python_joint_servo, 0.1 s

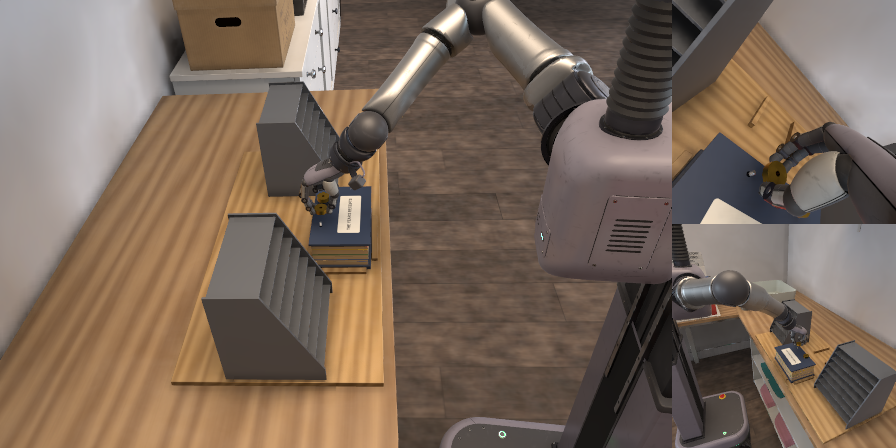R joints 129 59 28 119 49 44 -95, 492 -222 880, 0 0 -100, 99 -11 0, 18, tips 13 24 104, 20 54 106, 5 55 105, -9 36 47. Torso joints 761. Base. Camera 291 633 1561, 15 -76 -64, -99 -15 -6
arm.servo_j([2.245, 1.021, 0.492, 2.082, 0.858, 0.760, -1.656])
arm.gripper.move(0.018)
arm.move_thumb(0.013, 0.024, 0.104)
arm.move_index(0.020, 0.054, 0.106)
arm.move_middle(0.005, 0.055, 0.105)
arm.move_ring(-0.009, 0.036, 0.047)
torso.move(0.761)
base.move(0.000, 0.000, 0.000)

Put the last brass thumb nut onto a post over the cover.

arm.servo_j([2.242, 1.025, 0.490, 2.082, 0.850, 0.759, -1.654])
arm.gripper.move(0.004)
arm.move_thumb(0.014, 0.037, 0.100)
arm.move_index(0.019, 0.046, 0.103)
arm.move_middle(0.005, 0.049, 0.103)
